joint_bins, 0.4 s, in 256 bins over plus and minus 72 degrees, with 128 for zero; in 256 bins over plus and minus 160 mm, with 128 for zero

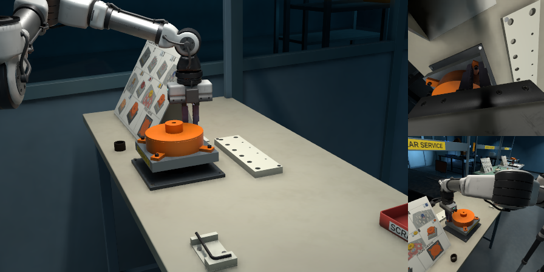R joints -73 109 106 102 -106 -72 -102, 700 209 85, 0 0 -100, 98 -20 0, 13. Torso joints 676. Base. Camera 263 -946 490, 36 87 -33, 92 -39 -3

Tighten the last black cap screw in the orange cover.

128 129 128 128 128 128 68 31 127 128 128 128
